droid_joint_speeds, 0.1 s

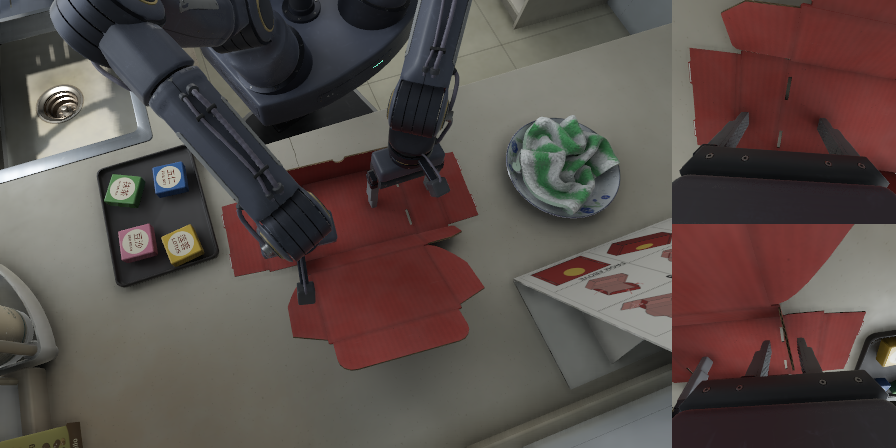R joints 39 32 33 87 -33 80 28, 436 -354 40, -23 10 -97, -41 -91 0, 37. L joints -40 58 4 73 -24 59 36, 471 -146 16, 10 -4 -99, -34 -94 0, 100. Torso joints 393. Base. Camera 659 -453 748, -27 22 -94, 63 78 0

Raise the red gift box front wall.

[-0.01, 0.01, 0.00, -0.02, 0.01, 0.02, 0.00, 1.00, 0.00, 0.00, 0.00, 0.00, 0.00, 0.00, 0.00, 0.09, 0.000, 0.000, 0.000, 0.00]
